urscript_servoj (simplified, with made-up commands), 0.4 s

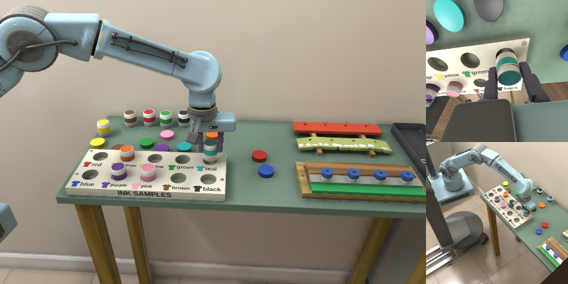R joints 61 49 -1 66 -21 77 -99, 370 -562 66, 0 0 -100, 27 -96 0, 36. Torso joints 455. Base. Camera -274 -748 535, 80 20 -56, 24 -97 0
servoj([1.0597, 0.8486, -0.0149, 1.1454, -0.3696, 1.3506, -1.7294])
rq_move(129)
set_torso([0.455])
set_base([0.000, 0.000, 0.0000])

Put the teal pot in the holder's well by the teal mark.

servoj([1.0585, 0.8539, -0.0141, 1.1523, -0.3646, 1.3340, -1.7213])
rq_move(138)
